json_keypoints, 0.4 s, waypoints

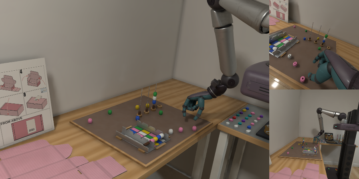R 410 -50 63, -4 37 -93, 99 12 0, 23, tips 15 20 124, 16 73 126, 6 43 74, -10 40 66, -22 39 59. Base. Camera -160 971 593, 63 -69 -35, -71 -69 9
{"arm": {"points": [415.0, -94.3, 174.4, 388.4, -52.3, 63.0, 431.4, -47.3, 63.1], "thumb": [15.1, 20.0, 124.3], "index": [15.6, 73.5, 125.7], "middle": [6.1, 42.9, 74.1], "ring": [-9.9, 40.1, 66.1], "little": [-21.5, 39.1, 59.3]}, "base": [0.0, 0.0, 0.000]}

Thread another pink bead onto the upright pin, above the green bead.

{"arm": {"points": [377.7, -79.5, 163.1, 348.6, -39.1, 51.7, 391.6, -31.7, 51.7], "thumb": [15.5, 19.3, 124.3], "index": [15.6, 74.1, 125.7], "middle": [6.1, 43.3, 73.7], "ring": [-9.9, 40.1, 66.3], "little": [-20.9, 38.9, 58.5]}, "base": [-0.1, 0.0, 0.000]}
